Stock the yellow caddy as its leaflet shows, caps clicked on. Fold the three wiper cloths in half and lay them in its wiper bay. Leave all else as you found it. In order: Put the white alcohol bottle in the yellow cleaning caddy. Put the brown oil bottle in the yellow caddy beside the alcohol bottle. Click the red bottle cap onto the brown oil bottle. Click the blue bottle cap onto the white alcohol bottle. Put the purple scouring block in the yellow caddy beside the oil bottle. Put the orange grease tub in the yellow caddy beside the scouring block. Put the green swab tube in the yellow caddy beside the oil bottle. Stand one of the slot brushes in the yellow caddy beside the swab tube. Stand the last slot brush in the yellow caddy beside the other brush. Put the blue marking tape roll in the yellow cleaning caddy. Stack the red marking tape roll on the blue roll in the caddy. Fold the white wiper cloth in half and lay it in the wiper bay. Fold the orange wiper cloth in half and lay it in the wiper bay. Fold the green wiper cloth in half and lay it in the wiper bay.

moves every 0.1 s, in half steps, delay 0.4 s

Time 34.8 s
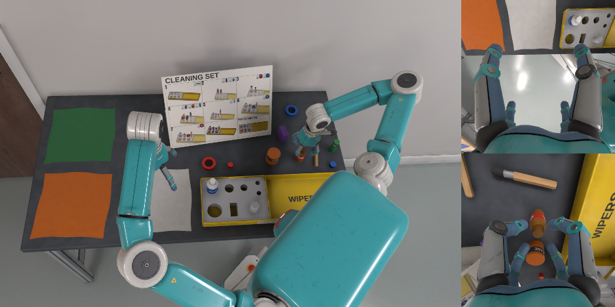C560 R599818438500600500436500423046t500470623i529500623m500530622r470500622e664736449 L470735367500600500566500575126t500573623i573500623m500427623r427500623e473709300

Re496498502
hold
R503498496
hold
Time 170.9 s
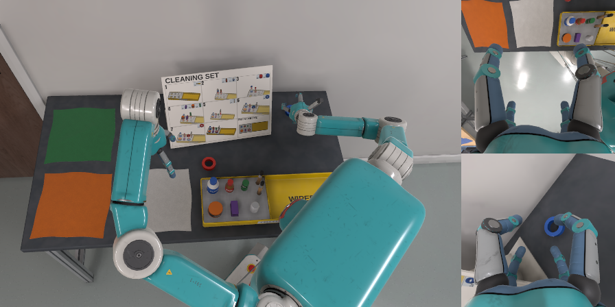C560 R596815488502560580493580440069t500459623i541500623m500541623r459500623e665775433 L470715367500600500566500575126t500573623i573500623m500427623r427500623e472694303

R503502512477524511500
R503500512477524511500
R506498513477522511500
R505496511477522511500
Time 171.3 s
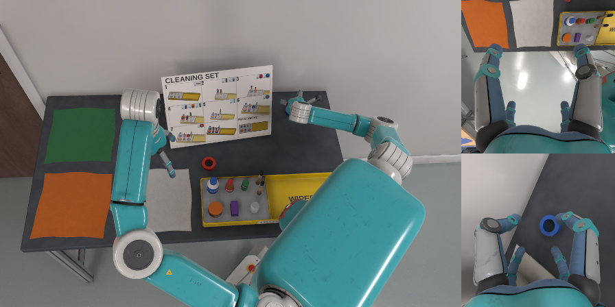C560 R596817491514573567474568432072t500457623i543500623m500543623r457500623e658778435 L470715367500600500566500575126t500573623i573500623m500427623r427500623e472694303

R505496511475522512500
R503498512475522512500
R501500511476520514500
R500500509476520514500
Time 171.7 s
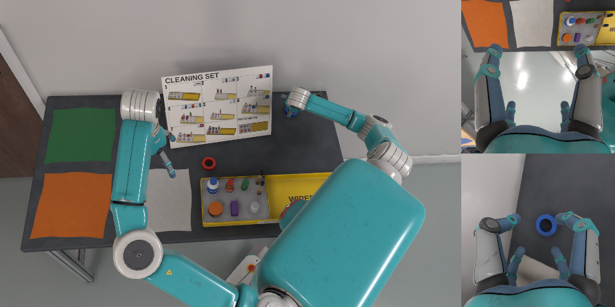C560 R597819493517585550456552427073t500456623i543500623m500543623r457500623e653778436 L470715367500600500566500575126t500573623i573500623m500427623r427500623e472694303

R500500509474518515500
R500502509475518517500
R500506509477518516500
R497512508478516515500
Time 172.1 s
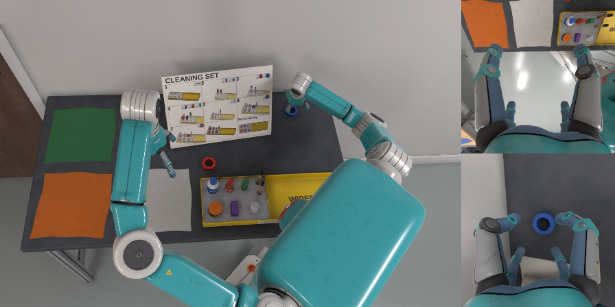C560 R597819495515594530440533427073t500456623i543500623m500543623r457500623e648778438 L470715367500600500566500575126t500573623i573500623m500427623r427500623e472694303

R496522506480512514500
R499532503488508508500
R501534502
R502522499
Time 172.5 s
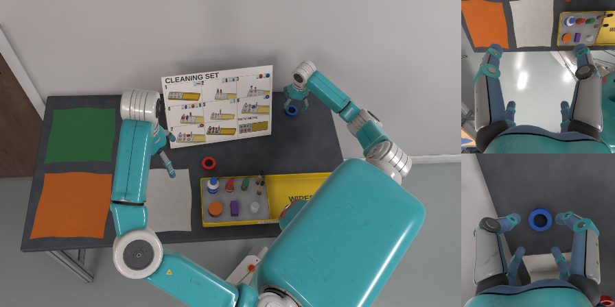C560 R597821497506599510427511433073t500456623i543500623m500543623r457500623e644777440 L470715367500600500566500575126t500573623i573500623m500427623r427500623e472694303

hold
hold
hold
hold
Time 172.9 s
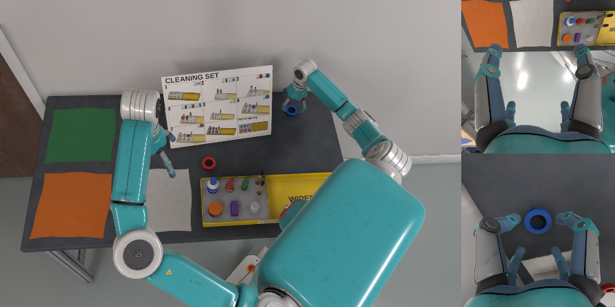C560 R596828497500600500422500437073t500456623i543500623m500543623r457500623e640777440 L470715367500600500566500575126t500573623i573500623m500427623r427500623e472694303

hold
R502496499
hold
R502496499
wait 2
R504502498
R505510497
R508518498
R510524497i499500500m500499500r501500500
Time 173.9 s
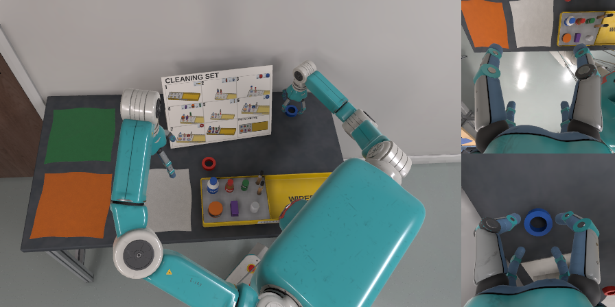C560 R596828497500600500422500437073t500456623i543500623m500543623r457500623e640778440 L470715367500600500566500575126t500573623i573500623m500427623r427500623e473694303

R507526497t500505500i493500499m500493499r507500500
R504526498t500503500i498500500m500498500r502500500
R502520499t500506500i492500499m500492499r508500499
R500512500t500500501i501500500m500501500r499500500
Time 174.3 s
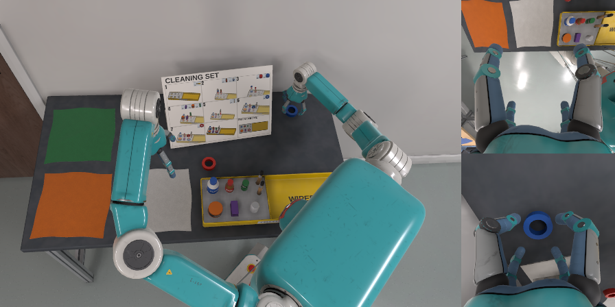C560 R597831497500600500422500437073t500456623i543500623m500543623r457500623e641778439 L470715367500600500566500575126t500573623i573500623m500427623r427500623e473694303

R499506498t500499500
Rt500498500
hold
R502496499
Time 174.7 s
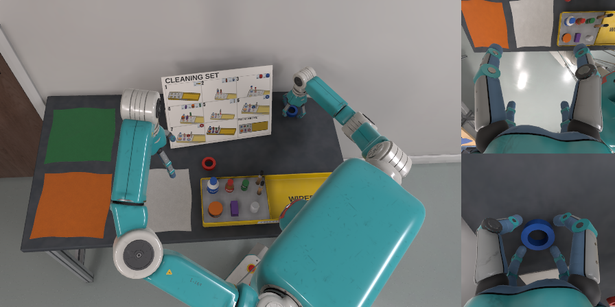C560 R598837497500600500422500437065t500460623i539500623m500539623r461500623e640780438 L470715367500600500566500575126t500573623i573500623m500427623r427500623e473694303

Rt500504500i496500500m500496500r504500500
Rt500505500m500495500r505500500
Rt500505500i495500500
Rt500505500i496500500m500495500r505500500
Rt500505500i496500500m500495500r505500500
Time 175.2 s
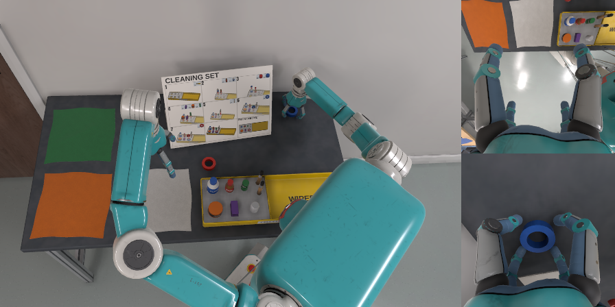C560 R598838497500600500422500437067t500459623i540500623m500540623r460500623e640780438 L470715367500600500566500575126t500573623i573500623m500427623r427500623e473694303

Rt500505500i496500500m500495500
Rt500505500i496500500m500496500r504500500
Rt500501500i496500500m500501500r505500500
Ri496500500m500501500r499500500
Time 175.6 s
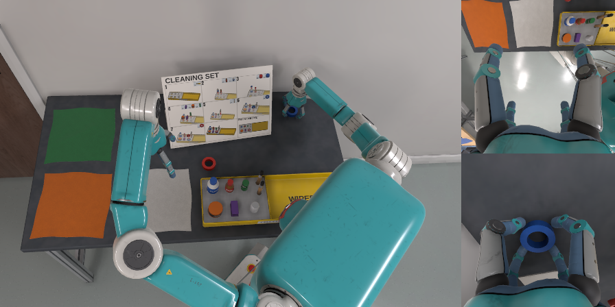C560 R598838497500600500422500437055t500466623i535500623m500534623r466500623e640780438 L470715367500600500566500575126t500573623i573500623m500427623r427500623e472694303

Rt500507498i493500498m500491498r508500498
Rt500514495i484500494m500481494r517500494
Rt500518493i477500491m500475490r525500490
hold
Rm500477491r523500491
Ri479500492
hold
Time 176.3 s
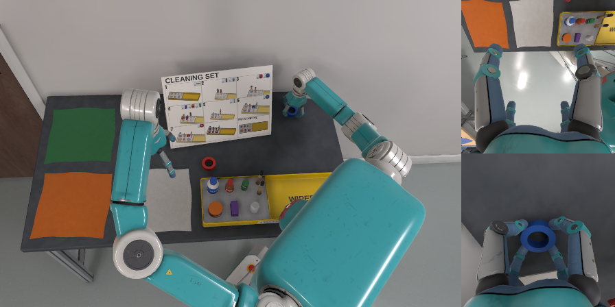C560 R598838497500600500422500437048t500470623i530500623m500531623r469500623e640780438 L470715367500600500566500575126t500573623i573500623m500427623r427500623e472694303

hold
R502478499e499502498
R502458499
R499436494
R498424486
R490430465
R482444444e522500496
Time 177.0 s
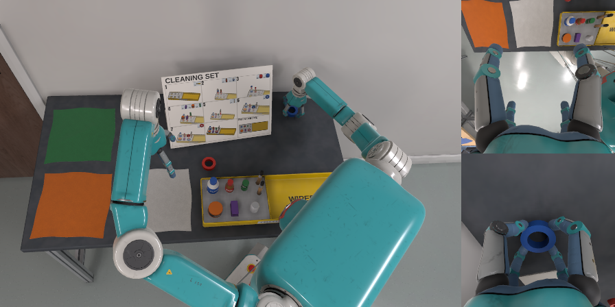C560 R598836497500600500422500437047t500471623i530500622m500531623r470500623e640780438 L470715367500600500566500575126t500573623i573500623m500427623r427500623e473694303

R478454431e531492500
R478460426e536478509
R477462425e534470515
R475462425e527464518
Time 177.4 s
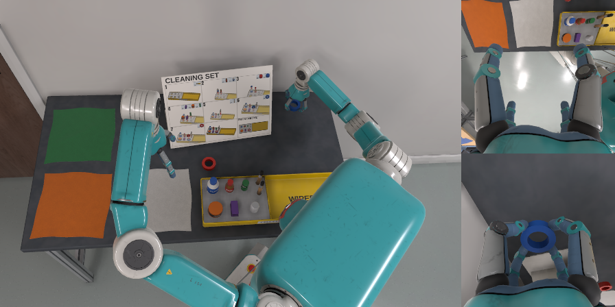C560 R597822493500600501422500437047t500471623i530500622m500531623r470500623e643779439 L470715367500600500566500575126t500573623i573500623m500427623r427500623e472694303

R475462425497500499500e519458522
R476462427e512452525
R476462427e506450526
R475466425e499452525
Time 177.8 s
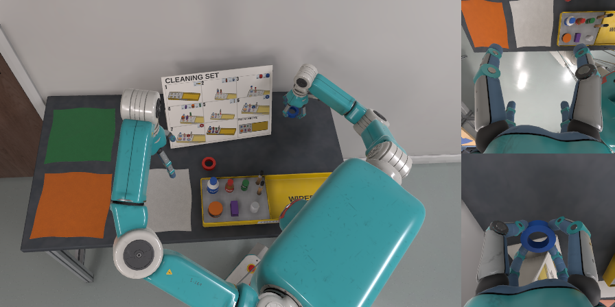C560 R591813478500600501422501437047t500471623i530500622m500531623r470500623e651775440 L470715367500600500566500575126t500573623i573500623m500427623r427500623e473694303

R472472424e490452525
R472480423e478470519
R469486422e469486515
R468490420e459496511
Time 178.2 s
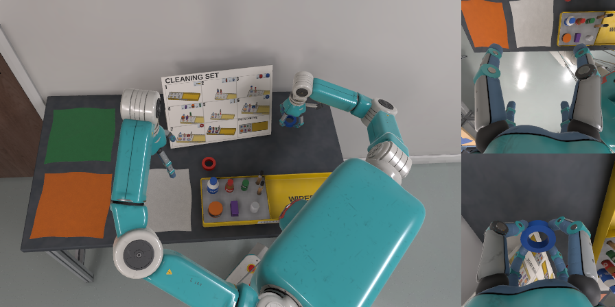C560 R585805462501600501422501437047t500471623i530500622m500531623r470500623e654765445 L470715367500600500566500575126t500573623i573500623m500427623r427500623e473694303

R469490422e454496511
R469492422e445494511
R469492422e441490511
R468490420e434496505
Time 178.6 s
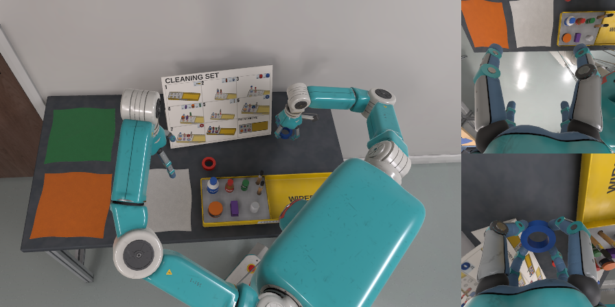C560 R578801445500600501422501437047t500471623i530500622m500531623r470500623e649758450 L470716367500600500566500575126t500573623i573500623m500427623r427500623e472694303

R469490422e428494504
R469492422e423488502
R471494421499500498500e420492496
R471494421e415492490
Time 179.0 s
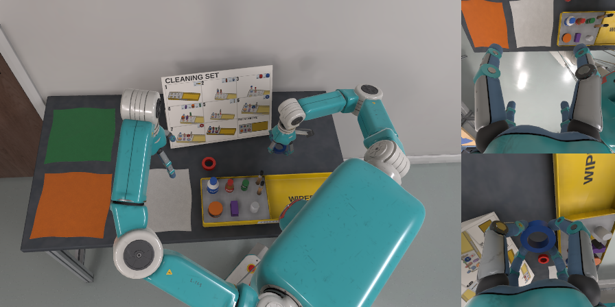C560 R571800428500600501422500437047t500471623i530500622m500531623r470500623e637756452 L470715367500600500566500575126t500573623i573500623m500427623r427500623e473694303

R469496422500500500500e415492485
R469498422e414500475
R471498421e415492472
R472500423e419496466
